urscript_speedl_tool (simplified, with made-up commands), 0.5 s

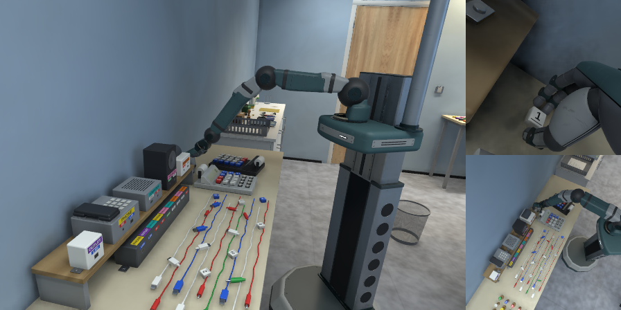R -200 556 1323, -5 100 -6, -93 -3 37, 30, tips 15 23 124, 24 69 125, 6 67 126. Base. Camera 1373, 2 32 95, 100 -5 0

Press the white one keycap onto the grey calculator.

speedl(in_tool([0.000, 0.002, -0.001, 0.00, 0.00, 0.00]), a=5)
rq_move(208)
set_thumb([-0.001, 0.004, 0.000])
set_index([0.000, -0.016, 0.000])
set_middle([0.000, -0.008, -0.001])
set_base([0.000, 0.000, 0.000])
